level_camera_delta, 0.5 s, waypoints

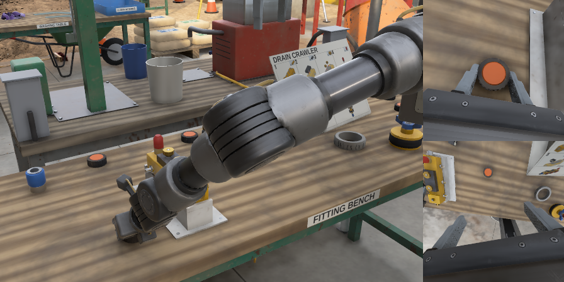R 149 200 1150, 0 100 0, 60 0 80, 110. L -186 609 822, -34 71 62, 88 0 48, 55. Base. Camera 1448, -1 42 91, 100 1 0

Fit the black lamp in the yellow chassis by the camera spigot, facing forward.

R500500500 L499489501501500500490 B500500500
